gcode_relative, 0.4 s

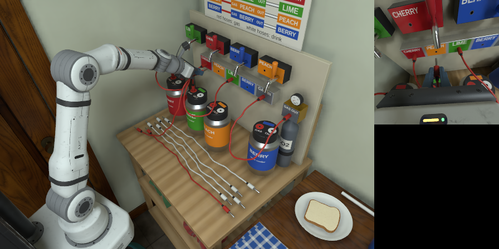R 761 -30 337, 78 -24 -58, -34 -94 -7, 14. Base. Camera -83 -614 966, 57 47 -67, 56 -82 -9

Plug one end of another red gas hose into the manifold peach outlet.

G91 G1 X39.2 Y-13.4 Z-30.9 A0.0 B0.0 C0.0 S0.4
